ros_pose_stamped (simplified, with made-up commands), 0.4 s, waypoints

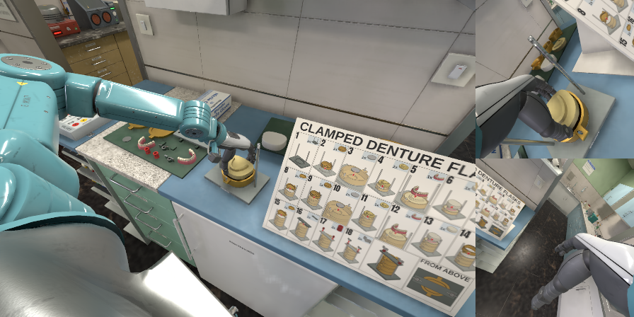R 251 -468 434, 0 0 -100, 100 1 0, 96, tips 15 -12 123, 21 106 124, 4 106 125. L 449 338 68, 1 0 -100, -96 29 0, 74, tips 15 -4 124, 24 -95 126, 6 -91 125. Base. Head 40 44. Camera 109 53 528, 55 46 -70, 64 -77 0
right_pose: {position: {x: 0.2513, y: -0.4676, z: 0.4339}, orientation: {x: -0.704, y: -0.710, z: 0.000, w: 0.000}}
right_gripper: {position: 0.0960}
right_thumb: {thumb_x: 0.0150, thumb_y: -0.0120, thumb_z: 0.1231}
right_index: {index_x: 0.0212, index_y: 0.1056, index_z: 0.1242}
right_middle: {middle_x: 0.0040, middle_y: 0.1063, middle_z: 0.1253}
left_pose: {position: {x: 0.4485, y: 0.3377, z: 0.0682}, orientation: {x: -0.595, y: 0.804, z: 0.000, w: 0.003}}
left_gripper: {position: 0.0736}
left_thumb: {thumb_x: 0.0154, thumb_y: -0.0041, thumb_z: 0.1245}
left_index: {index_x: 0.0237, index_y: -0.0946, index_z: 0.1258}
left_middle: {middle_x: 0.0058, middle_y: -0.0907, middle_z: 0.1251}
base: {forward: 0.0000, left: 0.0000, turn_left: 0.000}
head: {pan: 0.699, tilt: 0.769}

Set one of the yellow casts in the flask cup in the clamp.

right_pose: {position: {x: 0.2512, y: -0.4677, z: 0.4339}, orientation: {x: -0.704, y: -0.710, z: 0.000, w: 0.000}}
left_pose: {position: {x: 0.4488, y: 0.3375, z: 0.0600}, orientation: {x: -0.595, y: 0.804, z: -0.001, w: 0.003}}
left_gripper: {position: 0.0591}
left_thumb: {thumb_x: 0.0156, thumb_y: -0.0240, thumb_z: 0.1235}
left_index: {index_x: 0.0235, index_y: -0.0854, index_z: 0.1267}
left_middle: {middle_x: 0.0062, middle_y: -0.0792, middle_z: 0.1240}
base: {forward: 0.0000, left: -0.0001, turn_left: 0.000}
